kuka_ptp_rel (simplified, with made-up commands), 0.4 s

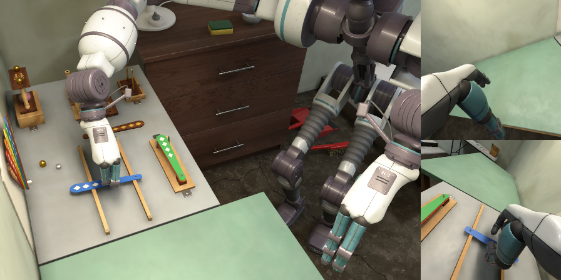R joints -39 124 62 86 123 -45 -40, 834 -326 34, 0 -1 -100, 58 81 -1, 9, tips 24 37 133, 26 79 135, 9 54 93. L joints 110 52 -47 109 62 -97 43, 772 273 251, 0 0 -100, -100 0 0, 119, tips 22 14 152, 30 -130 154, 6 -130 154. Torso joints 290. Base. Camera 1324 327 920, -60 -41 -68, -60 80 5

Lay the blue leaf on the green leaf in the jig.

R: PTP_REL {A1 -0.15, A2 -0.01, A3 -0.02, A4 0.00, A5 -0.01, A6 0.16, A7 -0.08}
R: GRIP(9.6)
